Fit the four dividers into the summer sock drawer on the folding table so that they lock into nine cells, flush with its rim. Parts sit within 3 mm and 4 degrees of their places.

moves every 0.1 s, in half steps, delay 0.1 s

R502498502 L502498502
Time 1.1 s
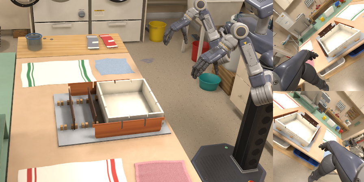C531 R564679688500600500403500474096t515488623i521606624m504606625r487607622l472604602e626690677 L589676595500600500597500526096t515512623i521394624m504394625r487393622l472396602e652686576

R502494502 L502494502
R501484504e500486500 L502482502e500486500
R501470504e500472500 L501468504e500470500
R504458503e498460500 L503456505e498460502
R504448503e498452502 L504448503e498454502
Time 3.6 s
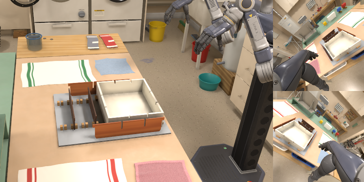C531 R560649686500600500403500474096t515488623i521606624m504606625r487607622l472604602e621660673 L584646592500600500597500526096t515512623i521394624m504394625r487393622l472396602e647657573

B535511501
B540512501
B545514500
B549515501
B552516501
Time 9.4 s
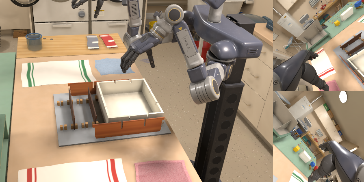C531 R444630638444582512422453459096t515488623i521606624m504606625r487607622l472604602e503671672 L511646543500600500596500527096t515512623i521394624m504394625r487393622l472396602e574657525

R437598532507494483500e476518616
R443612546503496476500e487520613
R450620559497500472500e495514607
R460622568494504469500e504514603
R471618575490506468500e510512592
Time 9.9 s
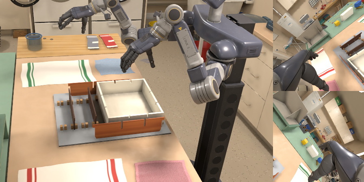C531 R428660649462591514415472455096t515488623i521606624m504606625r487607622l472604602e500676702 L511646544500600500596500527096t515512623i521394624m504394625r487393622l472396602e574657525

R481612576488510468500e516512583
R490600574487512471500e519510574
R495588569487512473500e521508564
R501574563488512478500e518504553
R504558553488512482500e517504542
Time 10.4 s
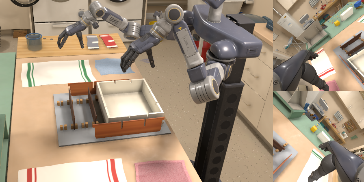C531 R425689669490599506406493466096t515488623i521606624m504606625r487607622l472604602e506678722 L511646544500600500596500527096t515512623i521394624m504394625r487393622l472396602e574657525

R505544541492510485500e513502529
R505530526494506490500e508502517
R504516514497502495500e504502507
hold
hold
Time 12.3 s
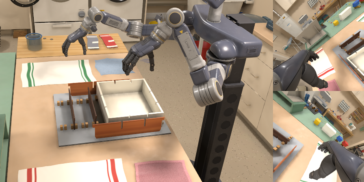C531 R430699671500600502406501465078t515500624i521592625m504594625r488594622l472596606e508680727 L513652542501600500597499523078t515500624i521408626m504406625r488405622l472404606e581660522

R559508423506468500500t500512500i500488500m500488500r500488500l500492503 L538580475499516502500t500488500i500511500m500512500r500512500l500508503e602538477
R562510418506466500500t500512500i500488500m500488500r500488500l500490502 L541584474500516500500t500488500i500510500m500512500r500512500l500510502e603542487
R563512418506466500500t500512500i500488500m500488500r500488500l500487500 L541588474502516501500t500488500i500512500m500512500r500512500l500513500e590550496
R562512420506466500500t500510500i500488500m500488500r500488500l500489500 L540588476502516501500t500490500i500512500m500512500r500512500l500511500e569572505
R562512420506466500500t500509500i500488500m500488500r500488500l500490500 L540586476500516500500t500491500i500511500m500512500r500512500l500510500e553582513
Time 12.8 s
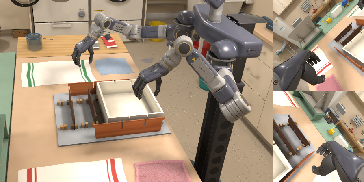C531 R447702648498600508422504437040t515519624i521573625m504575625r488575622l473578609e506682721 L524676535500600500600500508041t515481624i521426626m504425625r488424622l473422609e607674519

R564512420509466498500t500509500i500493500m500488500r500489500l500488500 L540586476500516500500t500492500i500506500m500505500r500505500l500505500e553582519
R564510420509466498500t500509500i500495500m500495500r500495500 L538582477500516500500t500497500i500503500m500504500r500504500l500504500
R564510420506464500500t500503500i500497500m500496500r500496500l500495500 L535576479500514500500t500497500l500504500
R564512420506464500500t500504500i500497500m500498500l500498500e489496451 L528560483498512499500t500497499i500503499m500503499
R564512420506466500500t500504498i500497499m500497499e488492445 L520540489498508499500t500499500i500501500m500501500
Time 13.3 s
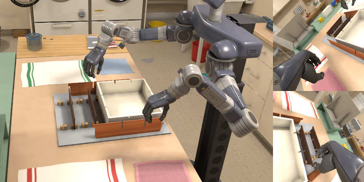C531 R464706626495599515448510415021t515528625i521564625m504564626r488565622l472567609e502682709 L533698528500600500600500494026t515474624i521433625m504433625r488432622l472429609e619694526

R562510420506466500500t500501500i500499500m500499500e490494439 L511520497500504500500
R562510420506466500500t500501500e493494436 L506506502i500499500
R564512420506466500500t500499501e496492432
R563512422506466500500e499492429 L501498502
R563510422507466498500e504492426
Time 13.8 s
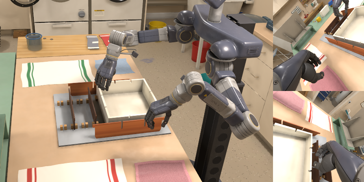C531 R481709603489597520478517404018t515530624i521563625m504563625r488564622l472566609e501680691 L534701527500600500600500492026t515474625i521433625m504433625r488432622l472430609e621696527

R563510422507466498500e509494424 Lt500499500
R564512420506466500500e514492421
R564512420506466502500e519490418
R563510422506466500500e526488416
R563512424506466500500e533490414
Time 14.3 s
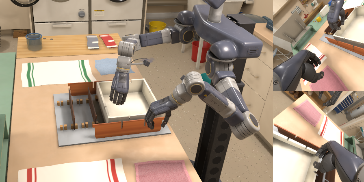C531 R498713580483596523510525404018t515530625i521563625m504563625r488564622l472566609e505677668 L534701527500600500600500492025t515473624i521433625m504433625r488432622l472430609e621696527

R553522436504470499500e532496430
R540536453502478501500
R522542475502488501500
R510538493
R504524501498498499500
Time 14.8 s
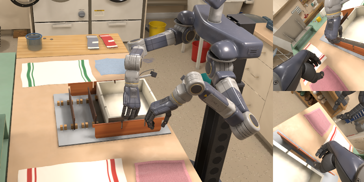C531 R507722569479595523527528408018t515530625i521563625m504563625r488564622l472566609e512679656 L534701527500600500600500492025t515473624i521433625m504433625r488432622l472430609e621696527

hold
hold
hold
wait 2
L503498505
R501500504
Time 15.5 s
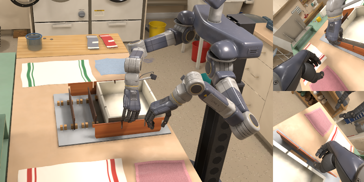C531 R507723569479595522528527408018t515530625i521563625m504563625r488564622l472566609e511680657 L534701528500600500600500492025t515473624i521433625m504433625r488432622l472430609e621696527

hold
hold
R501512502
R501524502
R501528504 L501498502
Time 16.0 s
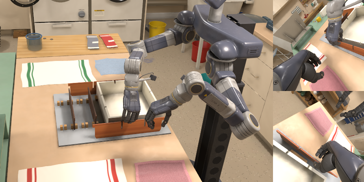C531 R507726569479595522528527408018t515530625i521563625m504563625r488564622l472566609e512681657 L534701528500600500600500492025t515473624i521433625m504433625r488432622l472430609e621696527

R501524504
R502520501500498500500
R502514499502496499500
R503508497502492499500
R503504497501490498500
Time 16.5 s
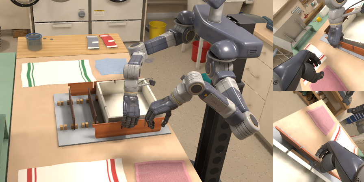C531 R507731568479595523531528409018t515530625i521563625m504563625r488564622l472566609e513683656 L534701528500600500600500492025t515473624i521433625m504433625r488432622l472430609e621696527

R503504497501490498500
R505504497502490499500
R505504495502490499500
R504502495501490496500
R503504497501490496500
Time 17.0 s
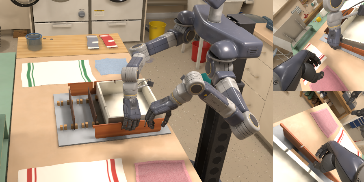C531 R507733566480595522540529413018t515530625i521563625m504563625r488564622l472566609e515683652 L534701528500600500600500492025t515473624i521433625m504433625r488432622l472430609e621696527

R503504497502490499500
R503504497502490499500
R505502497501490498500
R503504497501492498500
R503504497502492499500
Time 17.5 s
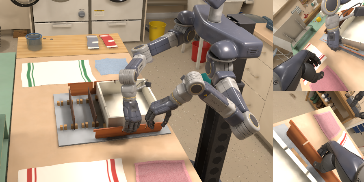C531 R508734564479595522549530418018t515530625i521563625m504563625r488564622l472566609e518682648 L534701528500600500600500492025t515473624i521433625m504433625r488432622l472430609e621696527

hold
hold
hold
Rt500505500i500495500m500495500r500495500l500495500
hold
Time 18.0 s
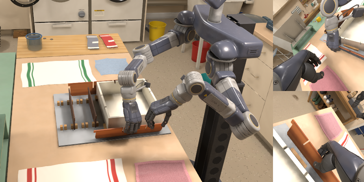C531 R508734564479595523551530419017t515531625i521562626m504563626r488563622l472565609e519682647 L534701528500600500600500492025t515473624i521433625m504433625r488432622l472430609e621696527

Rt500506500i500494500m500494500r500494500l500494500
Rt500505500i500494500m500494500r500494500l500494500
Rt500505500i500494500m500494500r500494500l500494500
Rt500505500i500496500m500494500r500494500l500494500
Rt501509497i500494498m500498499r500494500l501494500
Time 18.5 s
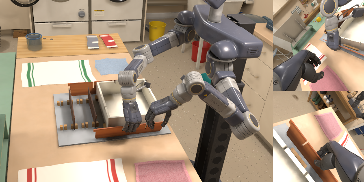C531 R508734564479595523550530419003t515537625i521556627m504553626r487553622l472555609e519682647 L534701528500600500600500492025t515473624i521433625m504433625r488432622l472430609e621696527

Rt503525488i499485493m500495496
Rt505539477i498477488m501491494
Rt506541475i498475487m501489494r501493497
R503494503i497474487m501488494r502491496l500499500
R503478503i498473486
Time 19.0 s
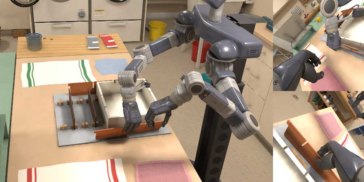C531 R508734564479595523551530419000t516541623i521555626m505553625r487549622l473551610e519682647 L534701528500600500600500492025t515473624i521433625m504433625r488432622l472430609e621696527

R501456502t505539476
R501430502t502538477r501495497e497462495
R501408504t500537477i498471485e496446493
R498398514498508501500t497535478i498470484r499500500
R497404526496518501500t493533479m500492495r499500500
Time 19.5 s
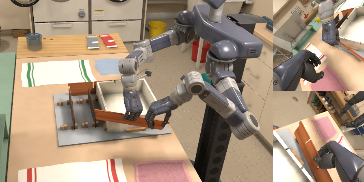C531 R508714565479595522548530418000t525546622i520557627m505550624r489544619l473551610e517672648 L534701528500600500600500492025t515473624i521433625m504433625r488432622l472430609e621696527

R491438545493534504500
R487474561490548506500t491532480
R485496568488552507500
R486500567488552507500t490532480i498469483r500501501e464520583
R488500565488554507500e473514575
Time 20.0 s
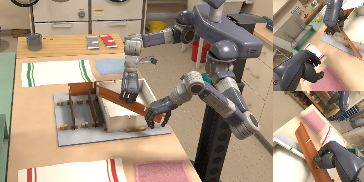C531 R504707580483596520509522403000t525546622i521557626m504549624r488544619l473551610e505675668 L534701528500600500600500492025t515473624i521433625m504433625r488432622l472430609e621696527

R488498565488554507500t488532480e479510567
R488500565488552505500e485510562
R488500565488552505500t487531480r500501500
R487500567488554507500
R487500567488554507500
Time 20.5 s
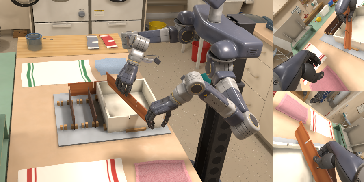C531 R500707597486598516458509409000t524546622i520557627m504550624r488545620l473551610e501678686 L534701528500600500600500492025t515473624i521433625m504433625r488432622l472430609e621696527

R487500567488554507500i498468483r501498499
R486500565490554507500
R487500563490550506500e500504531
R488500557490546506500
R492500543493534504500
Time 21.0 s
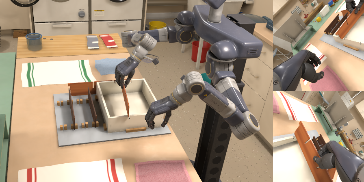C531 R496707614486598511421496439000t524545622i520557627m504550624r489544619l473551610e501681696 L534701528500600500600500492025t515473624i521433625m504433625r488432622l472430609e621696527

R496498530495522503500
R500498516498512501500
hold
hold
hold
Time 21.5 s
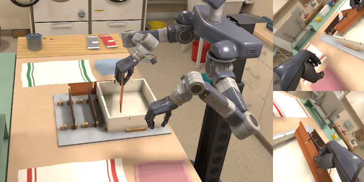C531 R495707618486599510415494448000t524545622i520557627m504550624r489544619l473551610e501682698 L534701528500600500600500492025t515473624i521433625m504433625r488432622l472430609e621696527

Ri498468482m501493496
Rt491531481
Rt489531480
Rt487532480
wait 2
Rm499492496
hold
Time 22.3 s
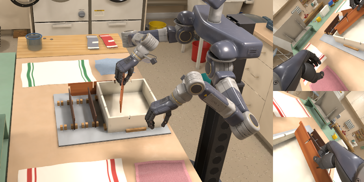C531 R495707618486599510415494448000t524545622i520557626m506550624r489544619l473551610e501682698 L534701528500600500600500492025t515473624i521433625m504433625r488432622l472430609e621696527

hold
hold
hold
R501498504499492502500
R501496504497484503500
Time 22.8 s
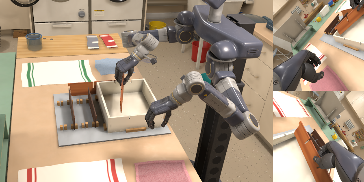C531 R495707618486598510416493446000t524545622i520557626m504550624r489544619l473551610e501682699 L534701528500600500600500492025t515473624i521433625m504433625r488432622l472430609e621696527

R500496506495476505500
R500498508492470506500
R502500509492474506500e510510544
R502500507495482505500
R503498503498490501500
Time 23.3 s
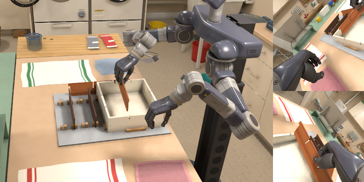C531 R495707619480598501430486430000t524545622i520557626m504550624r489544619l473551610e503685709 L534700528500600500600500492025t515473624i521433625m504433625r488432622l472430609e621696527

R501498502
hold
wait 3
R501500502
hold
R501500502
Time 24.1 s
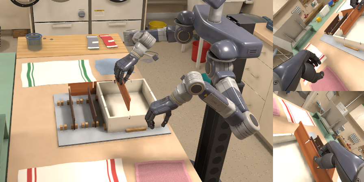C531 R495707619480598500431486429000t524545622i520557626m504550624r489544619l473551610e503685710 L534701528500600500600500492025t515473624i521433625m504433625r488432622l472430609e621696527

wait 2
R503512505
R502526507498498501500
R501530504
R501528504
R503528503
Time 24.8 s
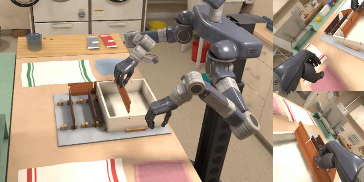C531 R495713619479598499432485428000t524545622i520557626m504550624r489544619l473551610e505690712 L534701528500600500600500492025t515473624i521433625m504433625r488432622l472430609e621696527

R503530503
R501528502
R501522502
R501512502
hold
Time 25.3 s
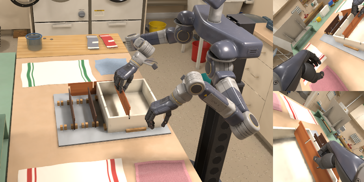C531 R495720619479598499432485428000t524545622i520557626m504550624r489544619l473551610e507694713 L534701528500600500600500492025t515473624i521433625m504433625r488432622l472430609e621696527

hold
hold
hold
R501508502e501498502
R501518502e503502505
R501524502
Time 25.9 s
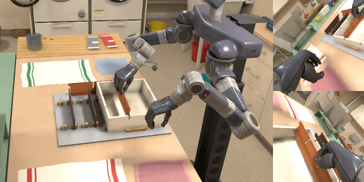C531 R495722619479598499432485428000t524545622i520557626m504550624r489544619l473551610e507694714 L534701528500600500600500492025t515473624i521433625m504433625r488432622l472430609e621696527

R503526503
R501526502
R501524502
R501520502
R501518502
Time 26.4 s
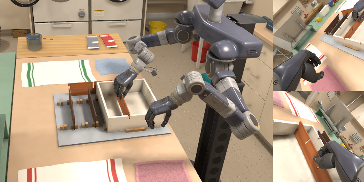C531 R495729619479598499432485428000t524545622i520557626m504550624r489544619l473551610e510698715 L534701528500600500600500492025t515473624i521433625m504433625r488432622l472430609e621696527

R501514502
R501512502
R501506502
hold
L501498502
